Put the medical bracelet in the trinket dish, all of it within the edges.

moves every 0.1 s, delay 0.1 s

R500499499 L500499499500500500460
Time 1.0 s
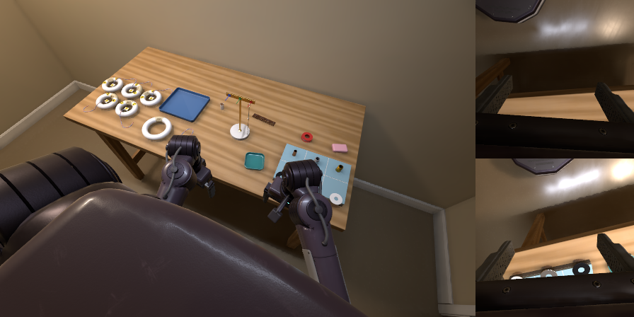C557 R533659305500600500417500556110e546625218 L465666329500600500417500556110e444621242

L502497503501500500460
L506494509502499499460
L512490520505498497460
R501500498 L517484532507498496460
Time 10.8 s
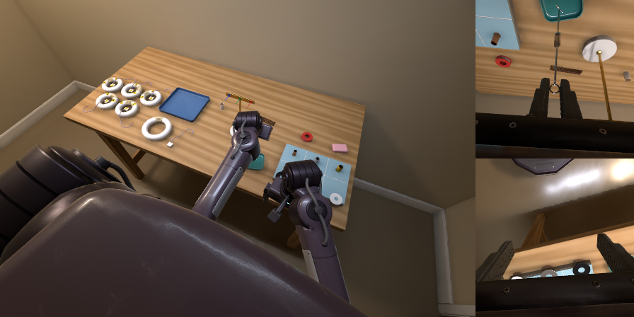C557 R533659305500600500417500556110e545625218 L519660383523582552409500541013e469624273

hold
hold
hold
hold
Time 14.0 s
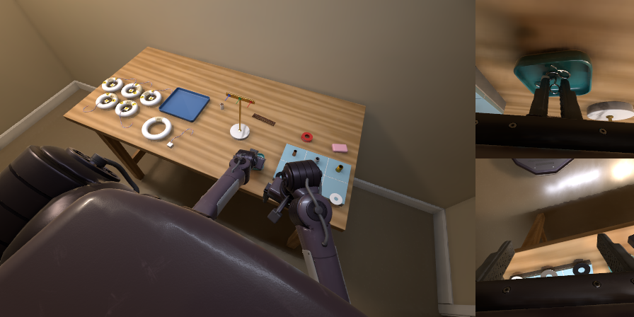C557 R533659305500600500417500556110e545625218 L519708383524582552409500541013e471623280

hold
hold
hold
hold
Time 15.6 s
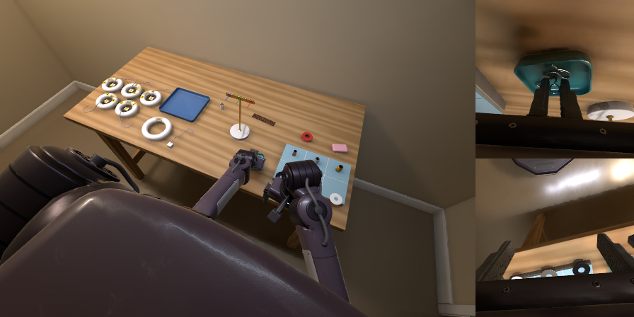C557 R533659305500600500417500556110e545625218 L519708383524582552409500541013e471623280

hold
hold
hold
hold
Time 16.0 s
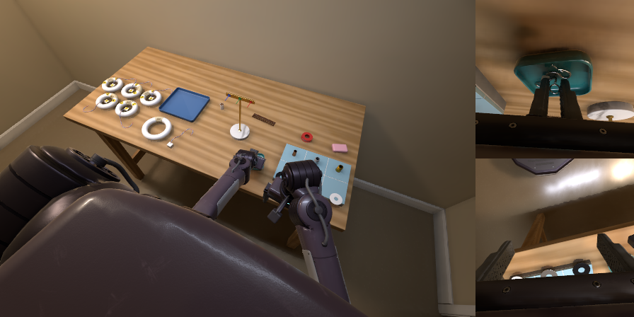C557 R533659305500600500417500556110e545625218 L519708383524582552409500541013e471623280

hold
hold
hold
hold
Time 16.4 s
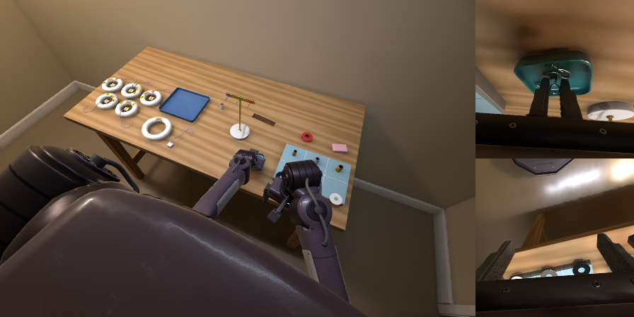C557 R533659305500600500417500556110e545625218 L519708383524582552409500541013e471623280

L500499499500500500527
hold
hold
hold
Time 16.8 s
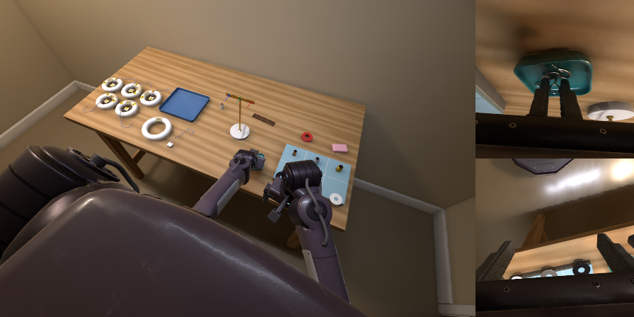C557 R533659305500600500417500556110e545625218 L519708383524582552409500541017e471623280

hold
hold
L500496498
L500492497
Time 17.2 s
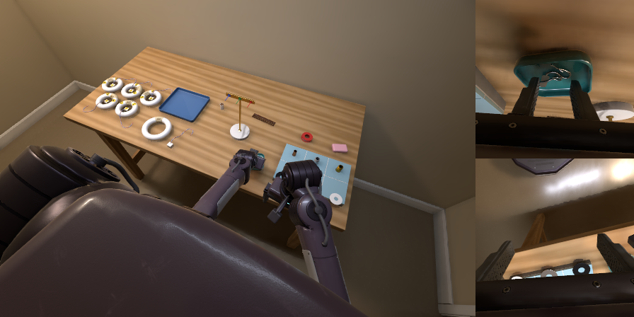C557 R533659305500600500417500556110e545625218 L519708383524582552409500541040e471623280

L498485494
L496477491
L494470486
L492466480
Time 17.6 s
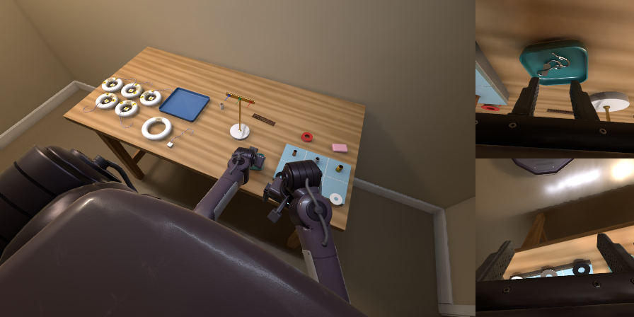C557 R533659305500600500417500556110e545625217 L517700380524582552409500541040e469624275

L490467476
R500499499 L489470475
L491476478e483501480
L494484484e483501489
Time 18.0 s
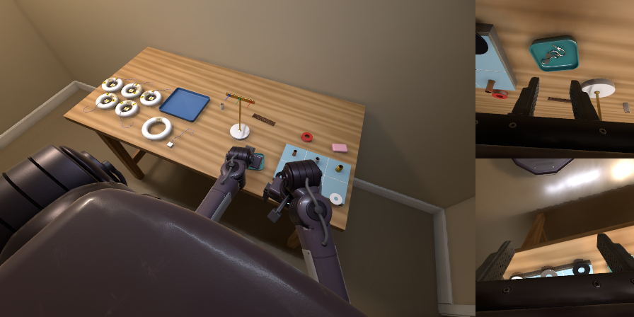C557 R533659305500600500417500556110e545625218 L513686370524582552409500541040e464625262

L496492491
L498496496
hold
L501499499
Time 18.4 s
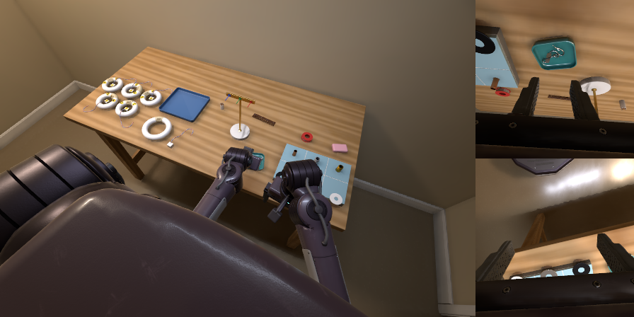C557 R533659305500600500417500556110e545625218 L512683367524582552409500541040e459625258

hold
hold
hold
hold
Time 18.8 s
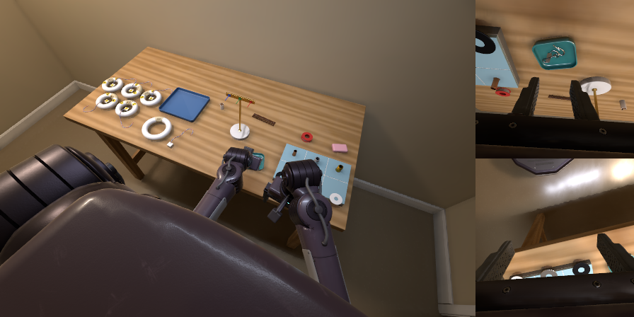C557 R533659305500600500417500556110e545625218 L512683367524582552409500541040e459625258

hold
hold
hold
hold
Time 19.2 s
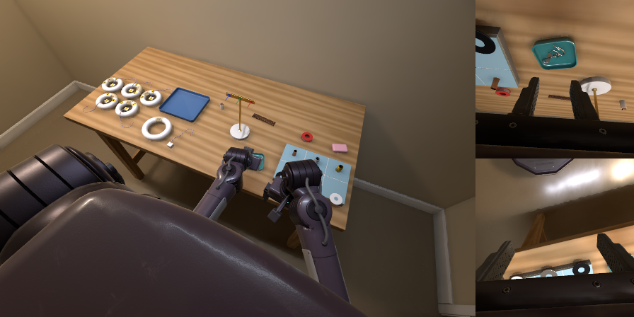C557 R533659305500600500417500556110e545625218 L512683367524582552409500541040e459625258

hold
hold
hold
hold
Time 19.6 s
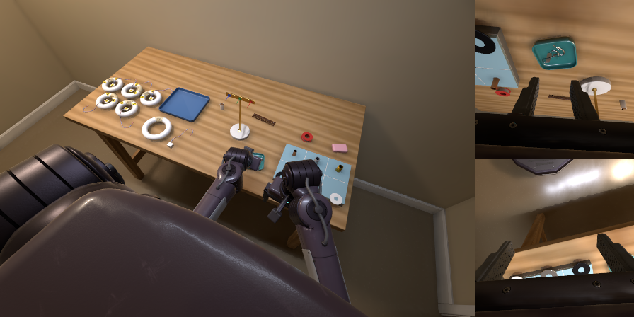C557 R533659305500600500417500556110e545625218 L512683367524582552409500541040e459625258

hold
hold
hold
hold
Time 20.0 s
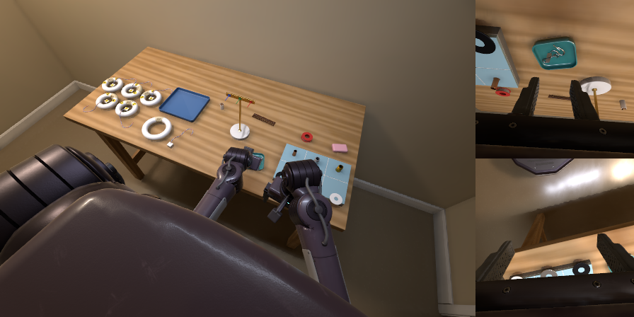C557 R533659305500600500417500556110e545625218 L512683367524582552409500541040e459625258

done
